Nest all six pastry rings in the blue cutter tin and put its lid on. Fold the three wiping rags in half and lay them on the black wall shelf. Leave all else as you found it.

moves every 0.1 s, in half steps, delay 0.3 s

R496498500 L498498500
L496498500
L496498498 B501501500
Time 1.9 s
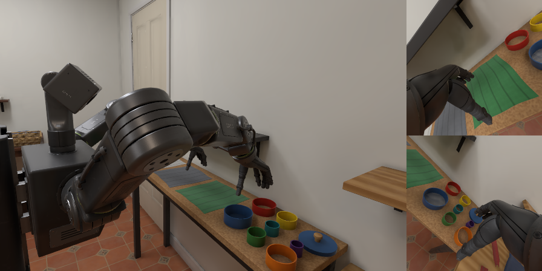C512 R538570410500600500576500565081t513490603i518589604m503590605r489590602l476588586e485515329 L496586500500600500424500435081t513510603i518411604m503410605r489410602l476412586e407530511

R498498500 L494500494 B503501500
L492500492 B504502500
L493500488 B506503500
L489498483 B507503500
L487498481 B508504500
L487500477 B509504500
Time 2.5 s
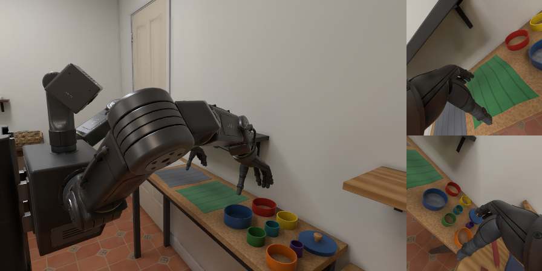C512 R539570411500600500576500565081t513490603i518589604m503590605r489590602l476588586e485515330 L496586500500600500424500435081t513510603i518411604m503410605r489410602l476412586e408530512

L485500475 B510505500
L485500473 B511505500
L485498471 B512506500
L484498469 B513506500
L482498465 B514507500
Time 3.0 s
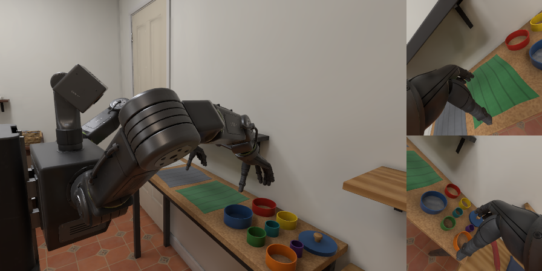C512 R541570417500600500576500565081t513490603i518589604m503590605r489590602l476588586e488515336 L496586500500600500424500435081t513510603i518411604m503410605r489410602l476412586e410529517

L482498463 B514507500
L482498463e503486490 B515507500
L480498463 B515507500
L480500461 B515507500
L480500461 B515508500
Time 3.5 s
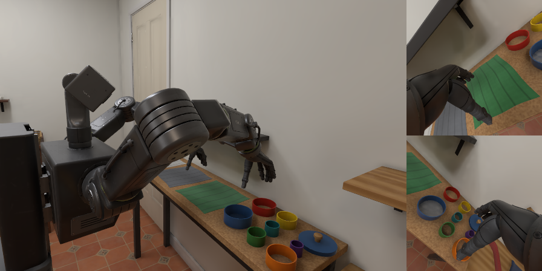C512 R544570423500600500576500565081t513490603i518589604m503590605r489590602l476588586e490515341 L496586500500600500424500435081t513510603i518411604m503410605r489410602l476412586e413528522

L480498461 B516508500
L480500463 B516507500
L480500463 B515507500
L480500461 B514507500
L480498463 B514507499
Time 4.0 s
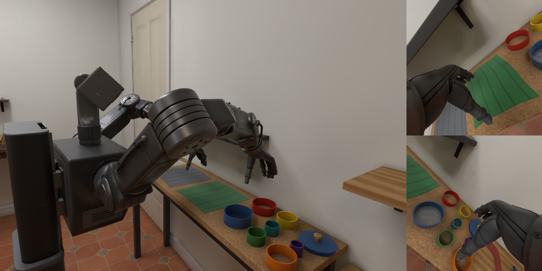C512 R548569432500600500576500565081t513490603i518589604m503590605r489590602l476588586e494515350 L496586500500600500424500435081t513510603i518411604m503410605r489410602l476412586e417525528

L480498465 B514506500
L484498467e507486484 B513506500
L486498469 B512506500
L485498471 B511506500
L483498473 B510505500
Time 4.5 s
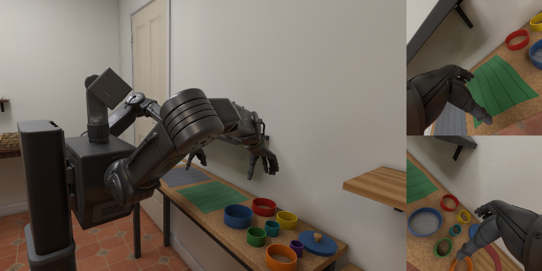C512 R551569439500600500576500565081t513490603i518589604m503590605r489590602l476588586e497515357 L496586500500600500424500435081t513510603i518411604m503410605r489410602l476412586e422523534

L485500475 B509504500
L489500479 B508504500
L491498482 B507503500
L491498486 B506503500
L491498489 B504502500
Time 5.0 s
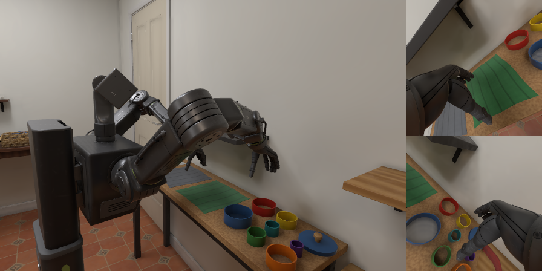C512 R554569445500600500576500565081t513490603i518589604m503590605r489590602l476588586e500515363 L496586499500600500424500435081t513510603i518411604m503410605r489410602l476412586e426521537

L492500492 B503501500
hold
hold
hold
hold
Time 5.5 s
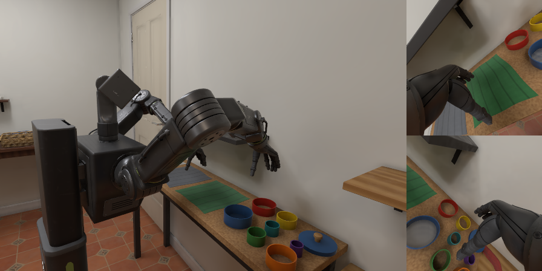C512 R555569447500600500576500565081t513490603i518589604m503590605r489590602l476588586e501515366 L496586499500600500424500435081t513510603i518411604m503410605r489410602l476412586e428520538

hold
Rt500499500i500502500
Rt500493497i500508496m500505498r500502499
Rt500486493i500515492m500511494r500508496l500504497
Rt499483489i500519487m500518488r500512493l499510493
Rt500485488m500513490r500518487l498515486
Ri500510492m500509493l498513488
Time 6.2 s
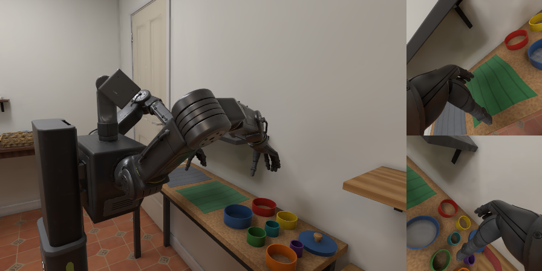C512 R555570447500600500576500565081t512486602i518591603m503592604r489591602l476588586e501515366 L496586499500600500424500435081t513510603i518411604m503410605r489410602l476412586e429520538

Ri500504495m500506495
Rm500504497r500504497
Ri500498501m500501500r500500501
R498504504t500504504i500495504m500495504r500495504l501498502
R501514510500502500500i500496504l501498502
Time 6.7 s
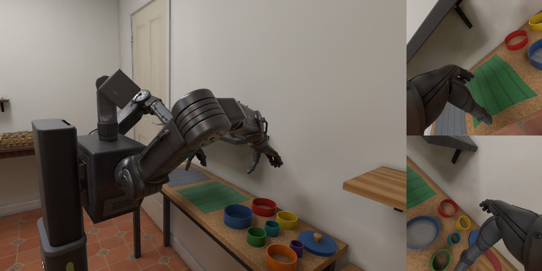C512 R555570447500600500576500565081t512469589i518610591m503608593r489609589l475601575e501515366 L496586499500600500424500435081t513510603i518411604m503410605r489410602l476412586e429520538

R505526518500504500500t500504504i500495504m500494504r500494504
R509538524t500503503i500496503
R510550533500506500500t500503502i500497502e530496542
R514562539500508500500t500503502m500499501r500499501e542504548
R518570547500510498500t500501500i500498501m500499501e551512555
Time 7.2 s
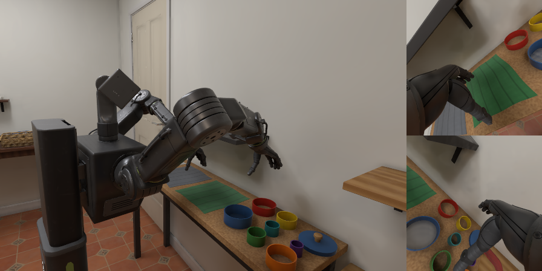C512 R555572448500600500577500564081t512472593i518605594m503605595r489605592l476598577e503514368 L496586499500600500424500435081t513510603i518411604m503410605r489410602l476412586e429520538

R519574551502508498500t500505503i500496502m500497501e559526555
R521574557502508498500t500501500i500499500m500499500e563536557
R521568561i500502499m500501500e561538563
R523562567t500498499e559542567
R522558569m500501500e553540569
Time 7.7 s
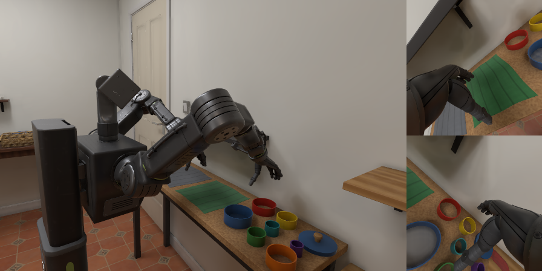C512 R559585457500600499580501560081t513476595i518601597m503602597r489603594l476598578e511515378 L496586499500600500424500435081t513510603i518411604m503410605r489410602l476412586e429520538

R521552567e549546565
R519548563e543546560
R517542557e537548552
R517538551e529542550
R514534543e522532547
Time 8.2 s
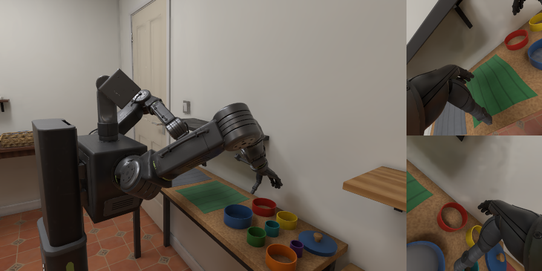C512 R565599471500600499581501558081t512476596i518603596m503603597r489603594l476599577e523523392 L496586499500600500424500435081t513510603i518411604m503410605r489410602l476412586e429520538

R510530537
R509528528
R505524522
R503522514
R500518508
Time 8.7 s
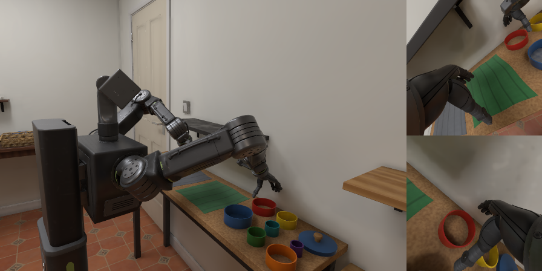C512 R569608482500600500581500558081t512476596i518603596m503603597r489603594l476599577e530532404 L496586499500600500424500435081t513510603i518411604m503410605r489410602l476412586e429520538

R500518504
R498516502
R498512500
hold
R498502500
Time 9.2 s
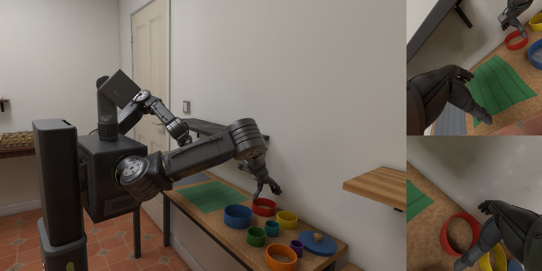C512 R570613485500600500581500558081t512476596i518603596m503603597r489603594l476599577e531533407 L496586499500600500424500435081t513510603i518411604m503410605r489410602l476412586e429520538

hold
hold
hold
hold
hold
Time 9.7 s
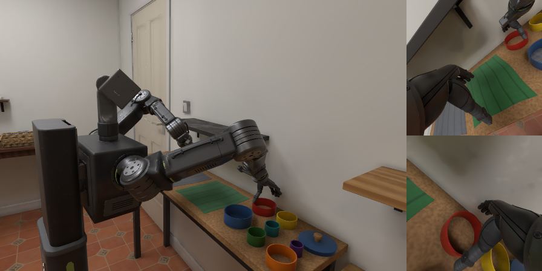C512 R570615485500600500581500558081t512476596i518603596m503603597r489603594l476599577e531534408 L496586499500600500424500435081t513510603i518411604m503410605r489410602l476412586e429520538

R494496500
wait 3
R498500498
R498508498
R498518498
R498524500
R498524500
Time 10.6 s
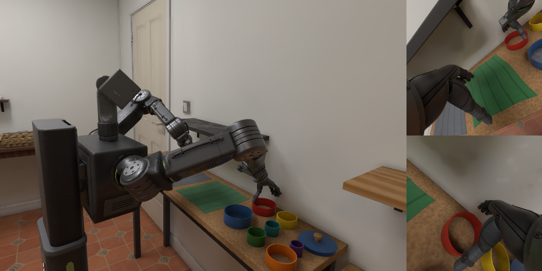C512 R570614485500600500581500558081t512476596i518603596m503603597r489603594l476599577e531534407 L496586499500600500424500435081t513510603i518411604m503410605r489410602l476412586e429520538

R498520500
R498516500
R498514500
R498512500
R498508500
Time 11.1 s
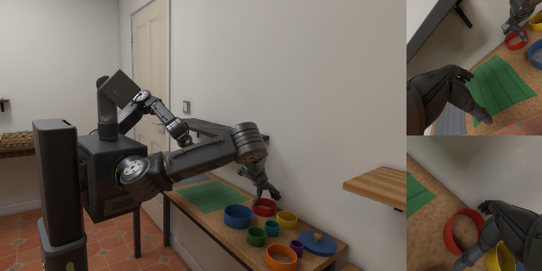C512 R570619485500600500581500558081t512476596i518603596m503603597r489603594l476599577e532537409 L496586499500600500424500435081t513510603i518411604m503410605r489410602l476412586e429520538

hold
hold
hold
Rt500502502i500497502m500497502r500497502l500497502
Rt500505503i500495503m500495503r500495503l500495504
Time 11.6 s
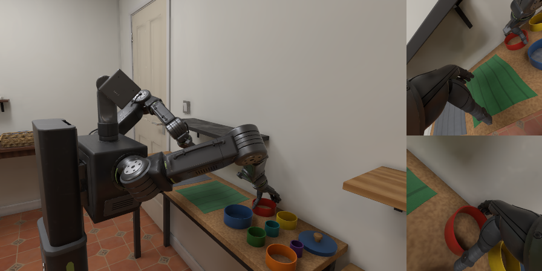C512 R570622485500600500581500558081t512476596i518603596m503603597r489603594l476599577e532538409 L496586499500600500424500435081t513510603i518411604m503410605r489410602l476412586e429520538

Ri500495504m500495504r500495503
Ri500495503m500495503r500495503l500496503
Rt500502501i500495503m500495503r500496503
Rt500502501i500495503m500495502r500496503
Rt500503501r500497502
Rt500503502i500500499
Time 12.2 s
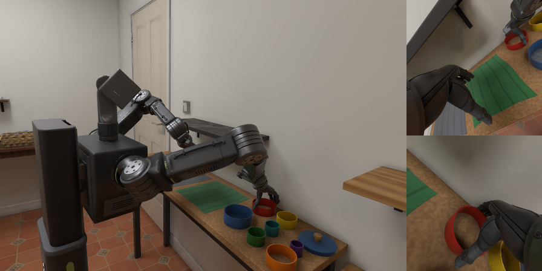C512 R570622485500600500581500558081t512481599i518596600m503596602r490597598l477590584e532538409 L496586499500600500424500435081t513510603i518411604m503410605r489410602l476412586e429520538

Rt500501500i500496501r500495502l499498501
Rt500505502i500494502m500499500r500495502
Rt500510503i500492503m500497501
hold
Rt500509503i500492503m500496501r500498500l500501499
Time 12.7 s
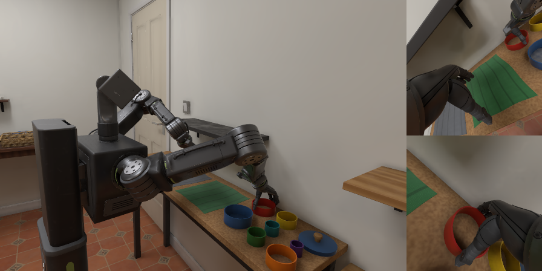C512 R570621485500600500581500558081t512482599i518594601m503593603r490592601l477587586e532538409 L496586499500600500424500435081t513510603i518411604m503410605r489410602l476412586e429520538

R498500500i499491503
Rt500507502i499490504m500495501r500497501
Rr500497501
Rt500506501i499492503
Rt499504501m500497501r500498501
Rt499502500i499493503
R498498500t499501500
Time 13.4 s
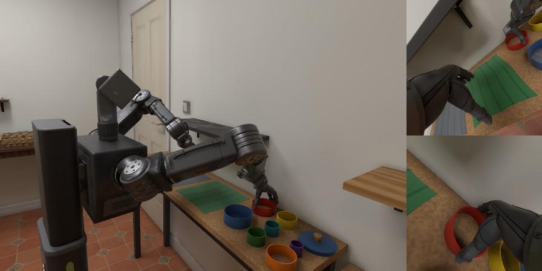C512 R570621485500600500581500558081t513485601i518595601m503593603r489589602l477584588e532538409 L496586499500600500424500435081t513510603i518411604m503410605r489410602l476412586e429520538

R496492498t499503501r501499500
R496480498t499503501r501500500
R496466498m501498500
R496450498t499502500i500494502m501499500
R494438498i500495502
R492436496t499501500
R486440491t500504501i499494502r499500500
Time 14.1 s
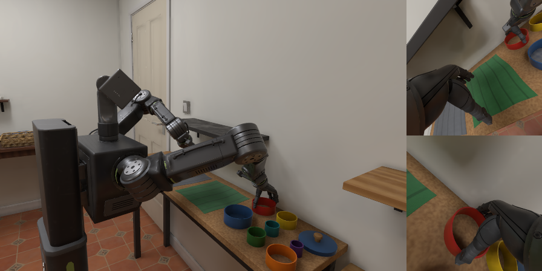C512 R570618485500600500581500558081t513484600i518595602m503592604r490589602l477584588e531535408 L496586499500600500424500435081t513510603i518411604m503410605r489410602l476412586e429520538

R475452485t500506502i499493502m500498500
R461470474t500508503i499492503m500497501l499501499
R450484465r500499500
R444494461t500508503i500490504m500496502
R442498459t500506502i500491503m500495501
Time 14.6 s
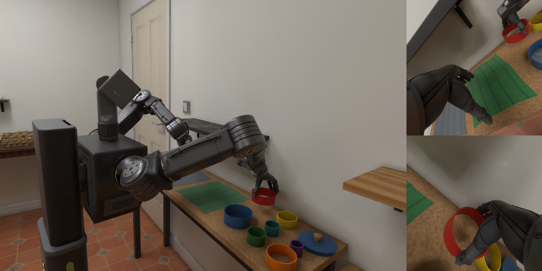C512 R568607483500600500581499558081t512484600i518594602m504592604r489589602l477584588e529530404 L496586499500600500424500435081t513510603i518411604m503410605r489410602l476412586e429520538

R440500457t499503501i500492503m500496501
R440500457t499502500i499493502m500497500
R440500459t499501500i499494502m500498500
R444500461i499495502
R448500463t500501500m500499500
